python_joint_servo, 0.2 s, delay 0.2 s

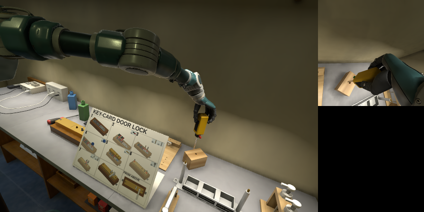R joints 94 73 -120 62 -109 41 -135, 532 -663 272, -9 -9 -99, 75 -66 0, 35, tips 24 20 125, 21 71 126, 4 69 125, -13 66 121, -28 65 109. Torso joints 909. Base. Camera -179 -702 637, 84 33 -42, 41 -91 11
arm.servo_j([1.648, 1.280, -2.101, 1.078, -1.907, 0.716, -2.362])
arm.gripper.move(0.035)
arm.move_thumb(0.024, 0.020, 0.125)
arm.move_index(0.021, 0.071, 0.126)
arm.move_middle(0.004, 0.069, 0.125)
arm.move_ring(-0.013, 0.066, 0.121)
arm.move_little(-0.028, 0.065, 0.109)
torso.move(0.909)
base.move(0.000, 0.000, 0.000)

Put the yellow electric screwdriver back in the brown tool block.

arm.servo_j([1.631, 1.269, -2.091, 1.010, -1.847, 0.686, -2.469])
arm.gripper.move(0.020)
arm.move_thumb(0.021, 0.053, 0.114)
arm.move_index(0.020, 0.052, 0.120)
arm.move_middle(0.005, 0.061, 0.123)
arm.move_ring(-0.013, 0.063, 0.120)
